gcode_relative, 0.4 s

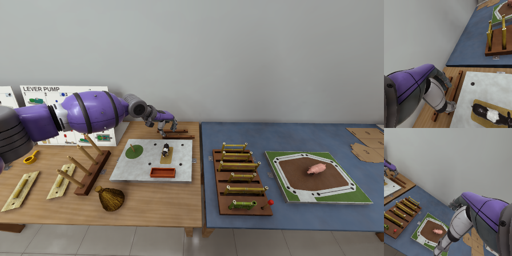R 274 -400 472, 0 0 -100, 100 0 0, 96, tips 15 -12 123, 21 106 124, 4 106 125, -13 107 122. L 589 116 96, 0 -1 -100, -71 70 0, 36, tips 15 -21 125, 24 -72 125, 7 -72 125, -10 -40 66. Base. Head 0 45. Camera 155 0 548, 71 0 -70, 0 -100 0

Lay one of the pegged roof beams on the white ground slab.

T2 G91 G1 X37.8 Y-0.9 Z-8.1 A-0.2 B0.1 C16.6 S36.9
